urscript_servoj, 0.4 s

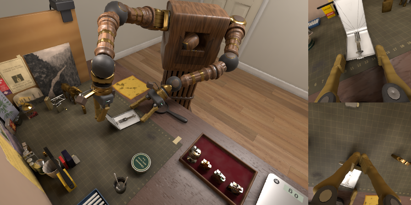R joints 117 36 37 54 -60 -66 -122, 622 -451 86, 17 -14 -97, -78 -62 -5, 0. L joints 79 -16 78 57 40 21 51, 533 -306 18, 47 -75 -46, -85 -53 0, 75. Torso joints 246. Camera 1036 -308 593, -70 9 -71, 4 99 9
servoj([2.0333, 0.6271, 0.6432, 0.9460, -1.0456, -1.1452, -2.1283]) # right
rq_move(255) # right
servoj([1.3832, -0.2789, 1.3626, 0.9981, 0.6923, 0.3695, 0.8965]) # left
rq_move(63) # left
set_torso([0.246])

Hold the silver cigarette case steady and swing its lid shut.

servoj([2.1379, 0.6486, 0.6593, 1.2200, -1.0326, -1.1954, -1.9175]) # right
servoj([1.3835, -0.2830, 1.3562, 0.9934, 0.7039, 0.3687, 0.8933]) # left
rq_move(67) # left
